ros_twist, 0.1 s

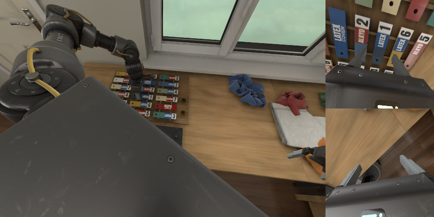R 517 -357 895, 0 0 -100, 0 -100 0, 110. L 393 474 792, 0 0 -100, -83 -55 0, 73. Head 40 60. Camera 101 43 1460, 38 32 -87, 64 -77 0

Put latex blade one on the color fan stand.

right_twist: {linear: {x: 0.000, y: 0.000, z: 0.000}, angular: {x: 0.00, y: 0.00, z: 0.00}}
right_gripper: {position: 0.110}
left_twist: {linear: {x: 0.000, y: -0.003, z: -0.040}, angular: {x: 0.01, y: 0.03, z: 0.02}}
left_gripper: {position: 0.050}
head: {pan: 0.00, tilt: 0.00}
